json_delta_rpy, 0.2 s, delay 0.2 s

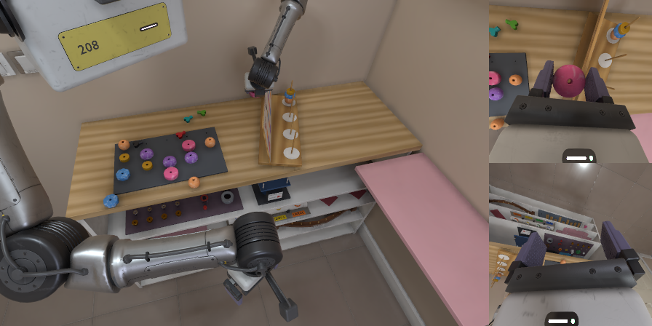R 506 -43 1081, 0 0 -100, 0 -100 0, 94. L 37 435 1089, -53 41 -74, 62 79 0, 53. Base. Camera 630 -195 1679, -46 45 -76, 69 73 1

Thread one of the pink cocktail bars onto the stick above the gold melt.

{"left": {"position": {"x": -8.4, "y": 50.5, "z": -3.0}, "rotation": {"roll": 0.1, "pitch": 0.1, "yaw": 13.6}, "grip": 0.53}}
